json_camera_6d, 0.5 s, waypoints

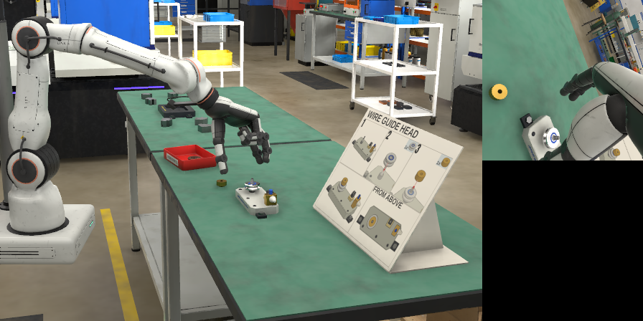R 5 4 1893, 25 97 1, 74 -19 65, 124, tips 21 -4 177, 33 140 179, 9 142 178, -14 57 93, -30 56 85. Base. Camera 620, 0 -96 -27
{"arm": {"position": [0.005, 0.004, 1.893], "rotation": [-0.628, 0.156, 0.762, 0.737, -0.194, 0.647], "gripper": 0.124, "thumb": [0.021, -0.004, 0.177], "index": [0.033, 0.140, 0.179], "middle": [0.009, 0.142, 0.178], "ring": [-0.014, 0.057, 0.093], "little": [-0.030, 0.056, 0.085]}, "base": [0.000, 0.000, 0.000]}

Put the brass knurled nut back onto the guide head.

{"arm": {"position": [-0.039, -0.007, 1.951], "rotation": [-0.578, -0.143, 0.803, 0.814, -0.162, 0.558], "gripper": 0.099, "thumb": [0.021, 0.008, 0.177], "index": [0.033, 0.129, 0.178], "middle": [0.009, 0.127, 0.178], "ring": [-0.014, 0.058, 0.093], "little": [-0.030, 0.056, 0.084]}, "base": [0.000, 0.000, 0.000]}
